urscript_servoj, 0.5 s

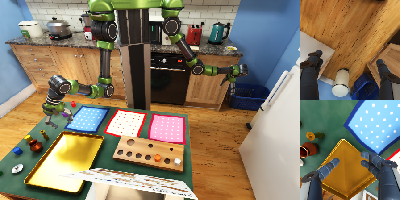R joints 42 12 121 -18 -97 -159, 393 -548 927, 0 1 -100, -31 95 1, 51, tips 0 -34 145, 12 34 147, -12 34 147. L joints 65 32 64 -38 -110 -74, 253 740 772, 0 0 -100, -100 0 0, 126, tips 0 75 145, 12 -74 147, -12 -74 147. Torso joints 561. Base. Camera 1066 -264 1534, -74 25 -63, 32 95 0
servoj([0.7361, 0.2102, 2.1147, -0.3202, -1.6945, -2.7699]) # right
rq_move(151) # right
set_thumb([0.000, -0.034, 0.145]) # right
set_index([0.012, 0.034, 0.147]) # right
set_middle([-0.012, 0.034, 0.147]) # right
servoj([1.1332, 0.5511, 1.1086, -0.6671, -1.9185, -1.2844]) # left
rq_move(0) # left
set_thumb([0.000, 0.075, 0.145]) # left
set_index([0.012, -0.074, 0.147]) # left
set_middle([-0.012, -0.074, 0.147]) # left
set_torso([0.561])
set_base([0.000, 0.000, 0.0000])

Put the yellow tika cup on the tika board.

servoj([0.9350, 0.3372, 1.9252, -0.3124, -1.6216, -2.7677]) # right
rq_move(150) # right
set_thumb([0.000, -0.035, 0.145]) # right
set_base([0.000, 0.000, 0.0005])
